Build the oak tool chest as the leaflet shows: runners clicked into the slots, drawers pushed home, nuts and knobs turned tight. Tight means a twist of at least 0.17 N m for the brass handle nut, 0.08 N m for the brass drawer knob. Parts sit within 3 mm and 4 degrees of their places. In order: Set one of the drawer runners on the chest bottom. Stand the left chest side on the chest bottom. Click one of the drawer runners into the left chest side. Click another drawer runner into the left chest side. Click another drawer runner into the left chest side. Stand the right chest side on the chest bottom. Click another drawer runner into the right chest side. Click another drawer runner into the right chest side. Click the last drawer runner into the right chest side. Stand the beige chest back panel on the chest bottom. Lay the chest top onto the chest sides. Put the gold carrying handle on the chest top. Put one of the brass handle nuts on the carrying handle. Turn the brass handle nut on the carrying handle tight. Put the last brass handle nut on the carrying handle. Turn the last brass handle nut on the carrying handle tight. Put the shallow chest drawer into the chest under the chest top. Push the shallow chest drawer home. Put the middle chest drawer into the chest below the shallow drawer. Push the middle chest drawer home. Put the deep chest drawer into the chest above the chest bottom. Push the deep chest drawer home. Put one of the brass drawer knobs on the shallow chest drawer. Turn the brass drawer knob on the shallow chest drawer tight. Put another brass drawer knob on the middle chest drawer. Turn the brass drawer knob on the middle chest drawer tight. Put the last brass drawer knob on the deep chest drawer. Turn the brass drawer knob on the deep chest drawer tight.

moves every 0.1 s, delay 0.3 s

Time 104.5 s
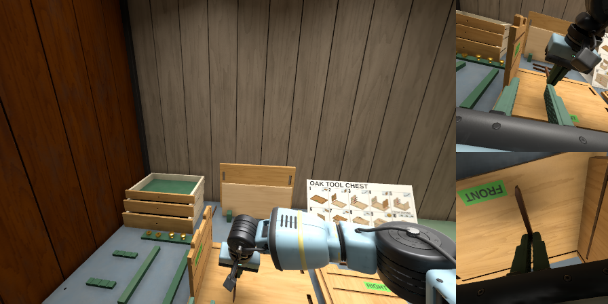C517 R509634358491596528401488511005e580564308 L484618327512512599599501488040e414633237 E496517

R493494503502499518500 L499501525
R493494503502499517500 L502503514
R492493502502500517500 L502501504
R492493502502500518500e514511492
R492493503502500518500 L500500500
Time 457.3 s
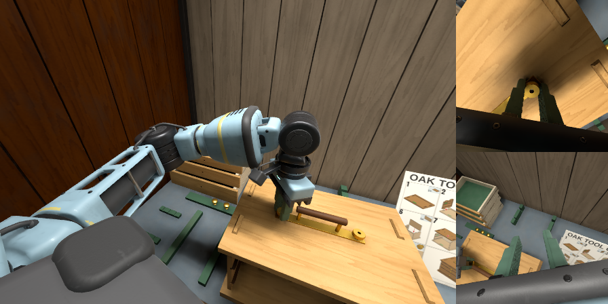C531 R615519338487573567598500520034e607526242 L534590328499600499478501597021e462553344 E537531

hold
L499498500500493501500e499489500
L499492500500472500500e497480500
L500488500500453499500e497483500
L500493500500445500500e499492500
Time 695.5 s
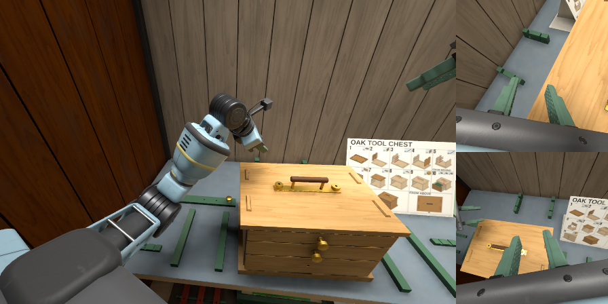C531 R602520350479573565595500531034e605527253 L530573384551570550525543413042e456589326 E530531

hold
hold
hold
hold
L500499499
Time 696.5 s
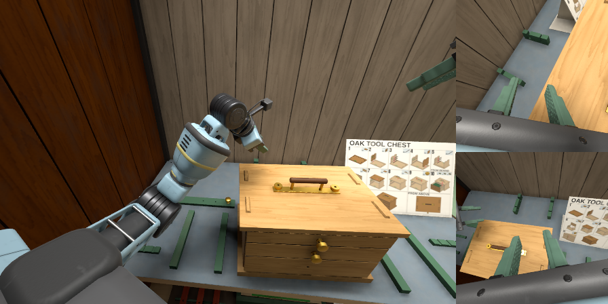C531 R602519350479573565595500531034e605527254 L530572384551570550525544413042e457590328 E530531

L459516512491507513500
L455518513491508513500
L457523512490509512500
R500500500 L463532510490509511500e476491504
L471542507491509511500e480495501
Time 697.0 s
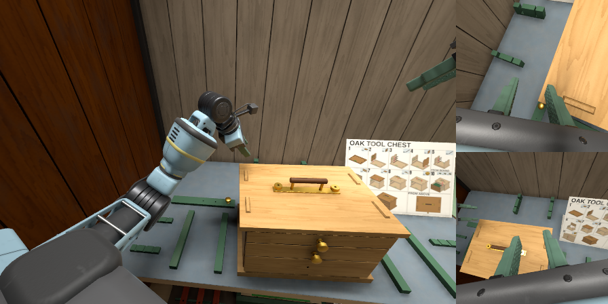C531 R602519350479573565595500531034e605527254 L515580388542583536509535407042e450587330 E530531

L480549505492509510500e490502498
L489551502492508509500e499507497
L494553500492508508500
L499553499493508507500
L502550498493508507500
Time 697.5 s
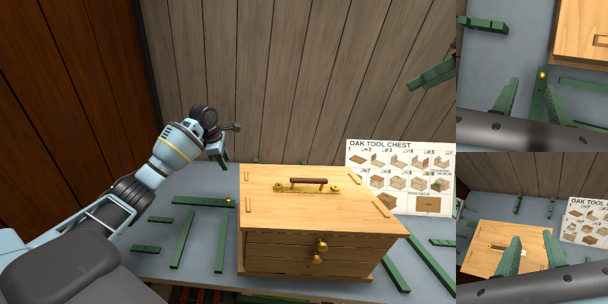C531 R602519350479573565595500531034e605527254 L498602392529595513487518402042e440584331 E530531

L504548496492508507500
L505539497495506504500
L505529498
L502516499
L500505500
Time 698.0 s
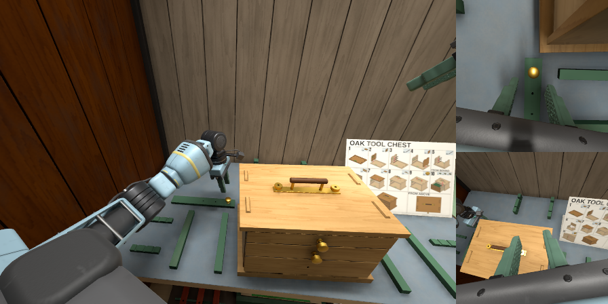C531 R602519350479573565595500531034e605527254 L498629391517598495472500404042e446587330 E530531

L500500501500500500500
hold
hold
L501506499
L502512497500500501496
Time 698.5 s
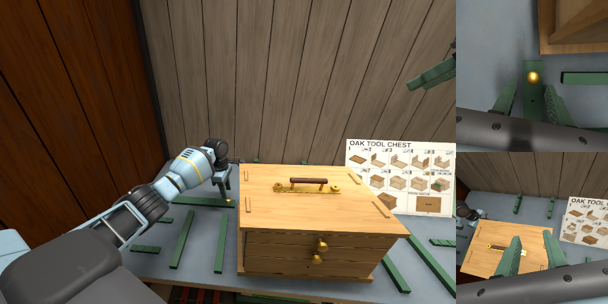C531 R602519350479573565595500531034e605527254 L499635391517598495470500404042e448589329 E530531

L503518497
L504519498500500500495
L503516499
L502511500
L501506499
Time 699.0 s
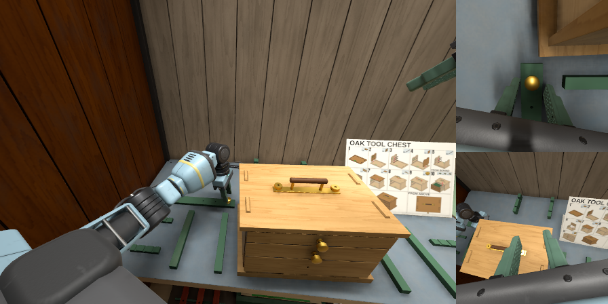C531 R602519350479573565595500531034e605527254 L500641390516599495470500404034e449590328 E530531

hold
hold
hold
L500500501500499500466
hold
L500500500
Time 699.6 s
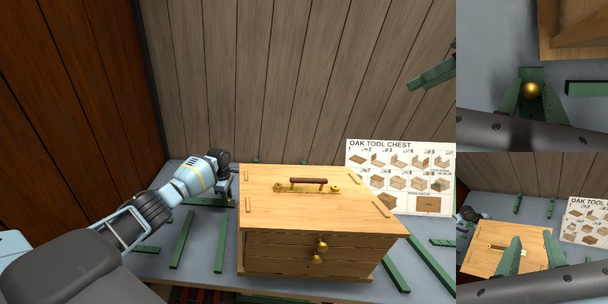C531 R602519350479573565595500531034e605527254 L501645389516599495470500405034e450592327 E530531

hold
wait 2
L497487500
L493473500501500499500
L490463501503497497500
L488460501505492496500
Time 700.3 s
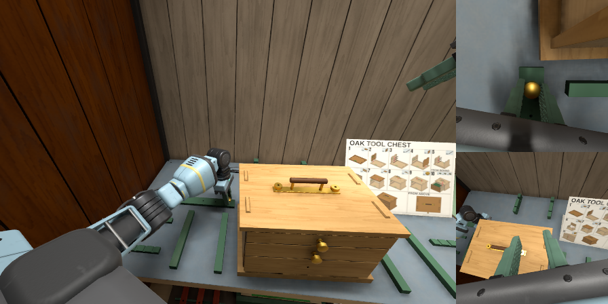C531 R602519350479573565595500531034e605527254 L501645390516599495471500404023e450592327 E530531

L490456501507489494500
L495454500508488492500
L499453499508487491500
L502452498508487490500
L505452497508487490500
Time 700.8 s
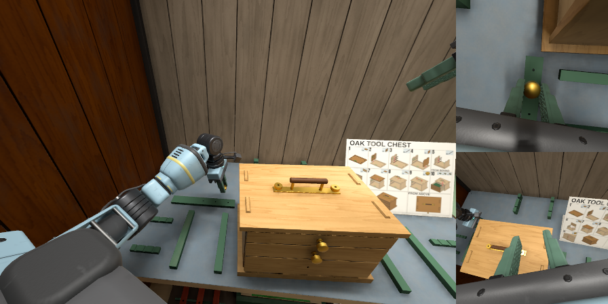C531 R602519350479573565595500531034e605527254 L496626390522597505481509402023e440592327 E530531

L506454496507488489500
L508457495507488489500
L509459495507488488500
L511462494507489488500
L511466494506489488500
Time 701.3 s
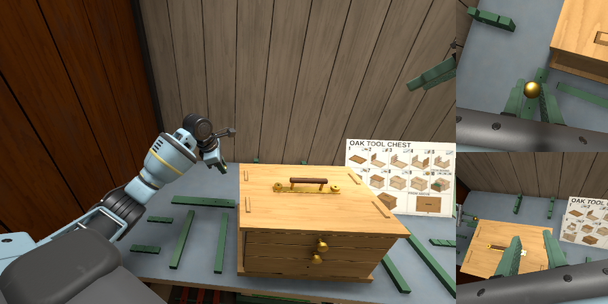C531 R602519350479573565595500531034e605527254 L497600389536590527508525404023e433591327 E530531

L511469494506489487500
L511472494506490486500
L511474494506490486500
L510475494506490486500
L509474494506491486500
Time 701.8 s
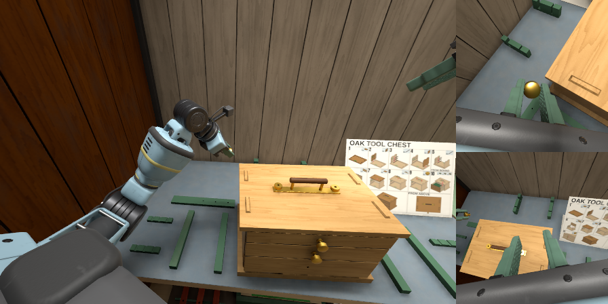C531 R602519350479573565595500531034e605527254 L503579386546575547536532412023e435592326 E530531

L508475494505491486500
L506477495504493488500
L504481497504495491500
L502489499502498495500
hold
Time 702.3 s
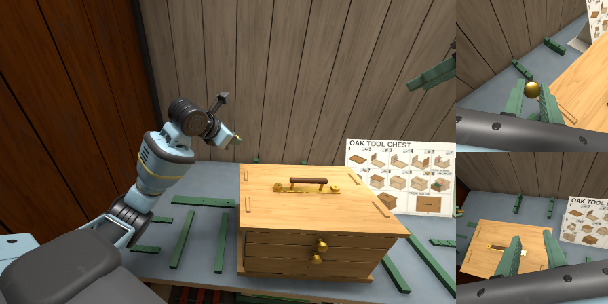C531 R602519350479573565595500531034e605527254 L509565383553556564559529425023e439596325 E530531

L500500500
L500500500500500500500
hold
B496497498
B490491495
B483485491
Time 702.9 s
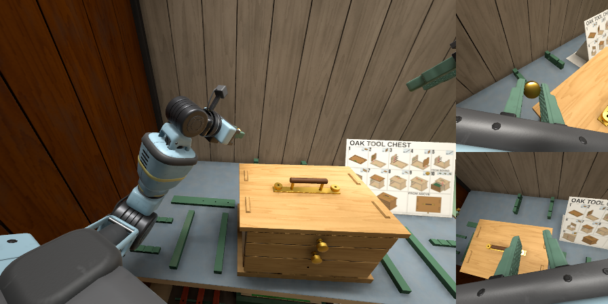C531 R602519350479573565595500531034e605527254 L510560382555549568565526428023e441597324 E530531

B477479488
B471475485
B466471483
B463468481
B461467480
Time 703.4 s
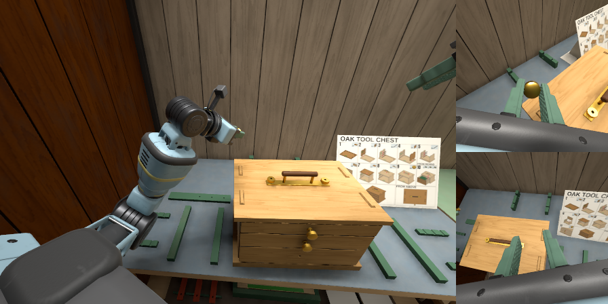C531 R602519350479573565595500531034e605526254 L510560382555549568565526428023e441597324 E530531

B460466479
B461466479
B463468480
B466471482
B470474485
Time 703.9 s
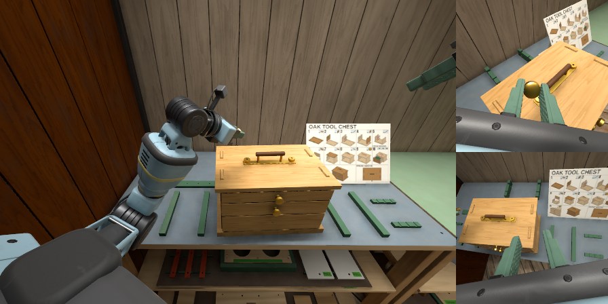C531 R602519350479573565595500531034e605527254 L510560382555549568565526428023e441597324 E530531

B475479488
B482484490
B489490493
B495496497
hold
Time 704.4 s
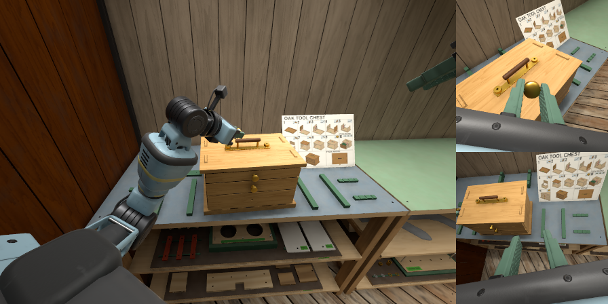C531 R602519350479573565595500531034e605527255 L510560382555549568565526429023e441597325 E530531

hold
hold
hold
hold
hold
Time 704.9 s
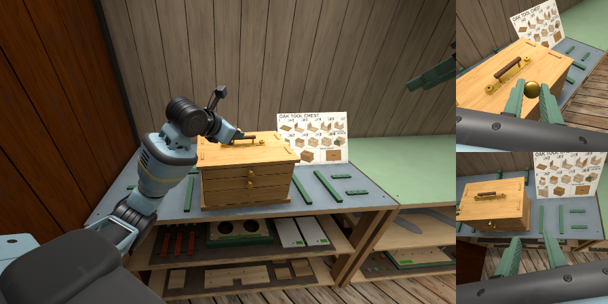C531 R602519350479573565595500531034e605527254 L510560382555549568565526428023e441597324 E530531

hold
L502510498503497500500
L506521494507494500500
L509530489510491499500
L511535485511489499500
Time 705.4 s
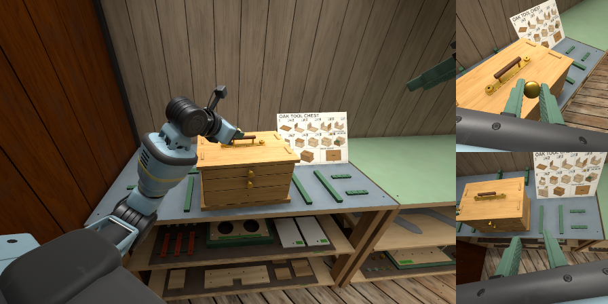C531 R602519350479573565595500531034e605527254 L510560382555549568565526428023e441597324 E530531

L512538481512489500500
L512537480512489500500
L512538480511490499500
L511539481510490499500
L510540482509490500500
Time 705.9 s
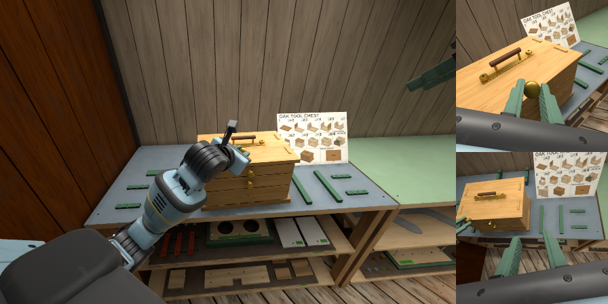C531 R602519350479573565595500531034e605527254 L515577375543535583575537446023e440612312 E530531

L509541483509491500500e504519466
L508542486509491500500e503515469
L508544488510491500500e506513471
L507544491510491500500e508510475
L507545494509491501500e511507481
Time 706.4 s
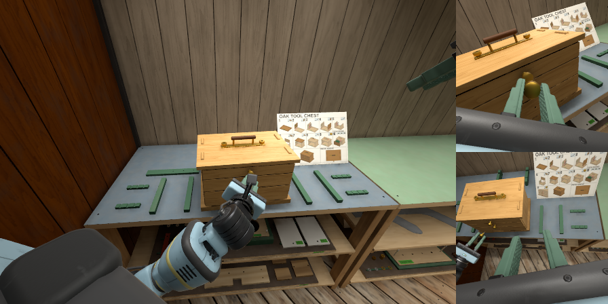C531 R602519350479573565595500531034e605527254 L521599365527518595583545468023e442626292 E530531

L505543500510490500500e517503488
L503542507511489500500e522500496
L500532519511489500500e525496507
L497522529510489500500e527493515
L496511531506493500500e519492517
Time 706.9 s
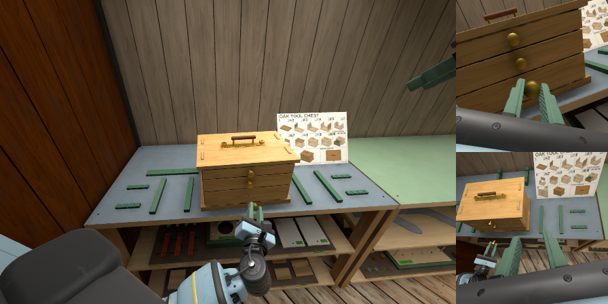C531 R602519350479573565595500531034e605527254 L525623361509500600587550492023e448631280 E530531

L497504526
L497499515
L498500505
hold
hold
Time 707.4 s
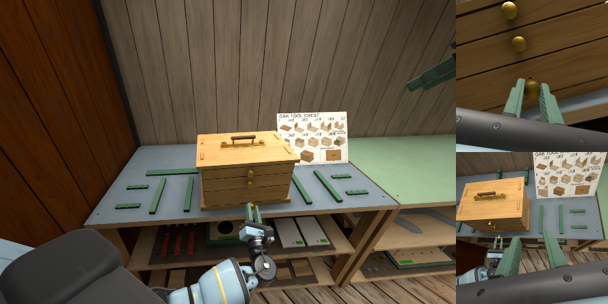C531 R602519350479573565595500531034e605527254 L524633374495485599586549512023e458627286 E530531

L500500507
L499501513500499501500
L498501516
L498501514499500501500
L499500509
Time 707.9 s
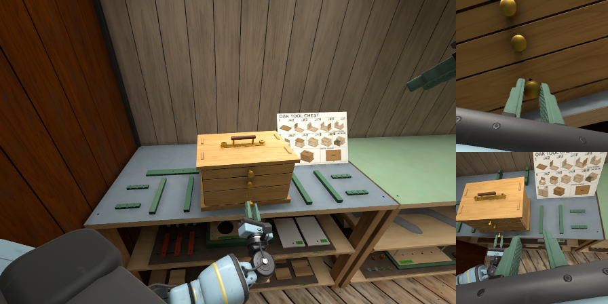C531 R602519350479573565595500531034e605527254 L523633376495485599586550512023e459627288 E530531

hold
hold
hold
L500500500
L499500502
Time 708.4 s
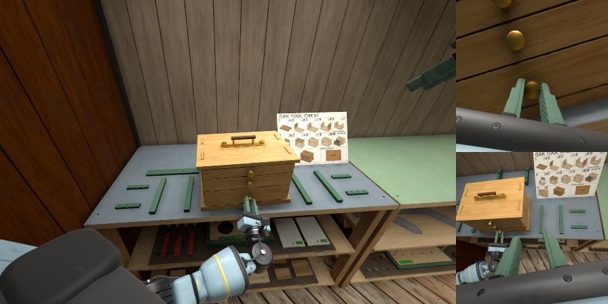C531 R602519350479573565595500531034e605527254 L522634382494486599585551512023e460625291 E530531

L499500504501500500500
L499500505
L500500505
L500500504
L500500500
hold
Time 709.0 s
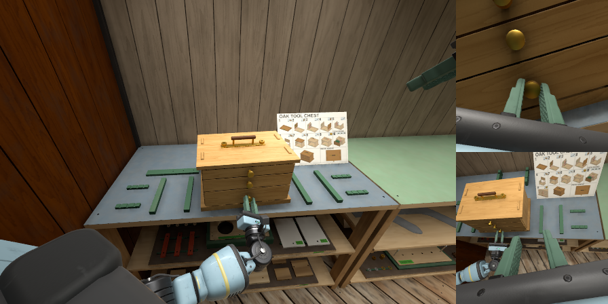C531 R602519350479573565595500531034e605527254 L522634384494485599585551513023e460625291 E530531

hold
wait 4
L500501500
L500502501
hold
L501502502
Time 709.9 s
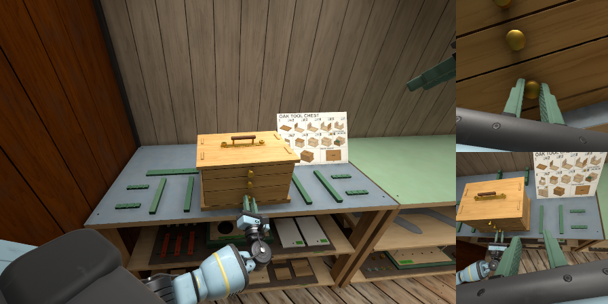C531 R602519350479573565595500531034e605527254 L522634384494485599585551512023e460625292 E530531

hold
L500500501
hold
hold
hold
hold
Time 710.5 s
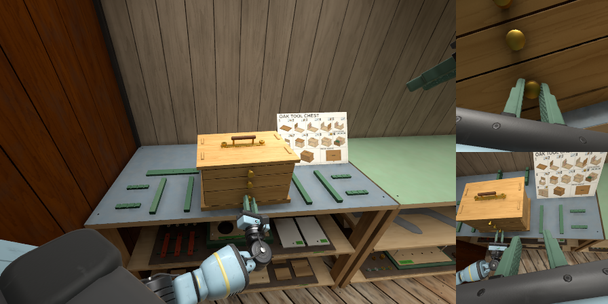C531 R602519350479573565595500531034e605527254 L522634384494485599585551513023e460624292 E530531

L500501501500500502500
L500500501499500510500
L500500501498500517500
L500501501498500519500
L500500501497500519500
L500500501497500520500
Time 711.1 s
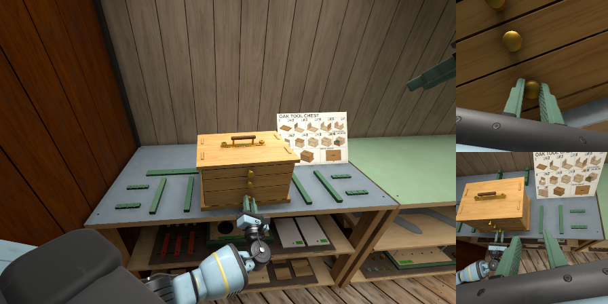C531 R602519350479573565595500531034e605527254 L522634384496486599580559512023e460625292 E530531

L500500501498500520500
L500500501498500519500
L500500501497500519500
L500500501497500520500
L500500502498501519500
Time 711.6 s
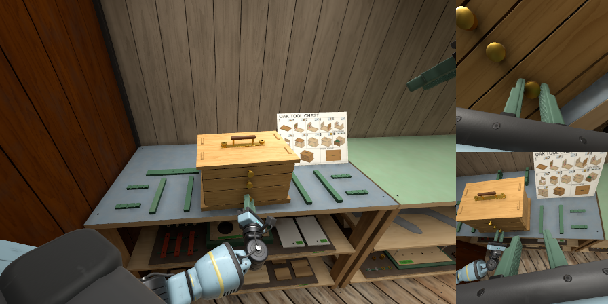C531 R602519350479573565595500531034e605527254 L522634384500490600553584508023e456625292 E530531

L500500501498501519500
L500500501498500519500
L500500501498500519500
L500500501498500519500
L500500501498500520500
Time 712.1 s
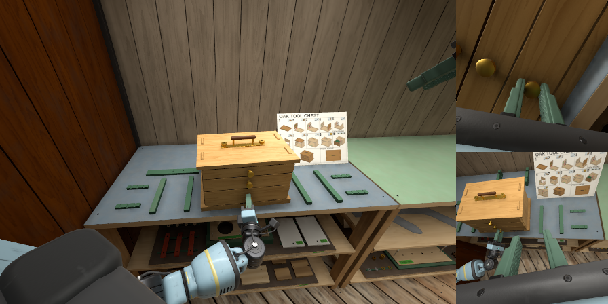C531 R602519350479573565595500531034e605527254 L522634384503496600519598503023e454625293 E530531

L500500501497500520500
L500500501497500519500
L500500501498500519500
L500500501498500519500
L500500501498500519500
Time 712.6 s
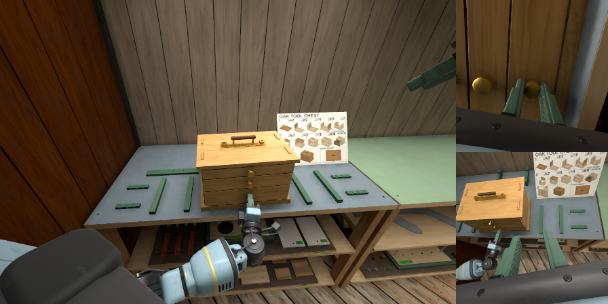C531 R602519350479573565595500531034e605527254 L522634384503503600483598498023e452625294 E530531

L500500501498500519500
L501500501498500520500
L501500501498500520500
L500500501497501519500
L500501501497501519500
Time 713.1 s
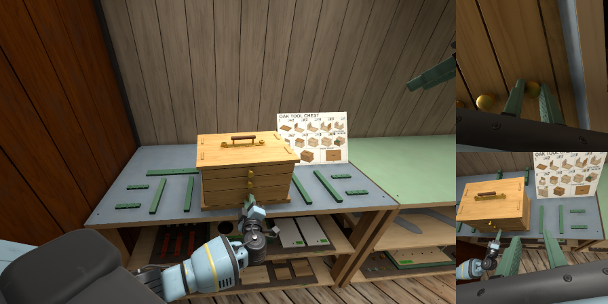C531 R602519350479573565595500531034e605527254 L522634384501509600449586493023e452624296 E530531

L500501501498500519500
L500501501498500519500
L501501501498500519500
L500501501498500520500
L500501501497501520500
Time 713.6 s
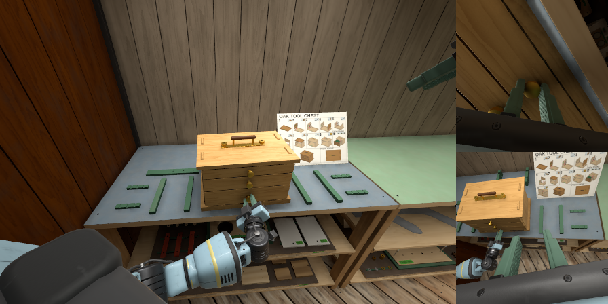C531 R602519350479573565595500531034e605527254 L522635384497514599422561489023e453622298 E530531

L500501500497501519500
L500501501498501519500
L500501501498500520500
L500500501497500519500
L500500500497501519500
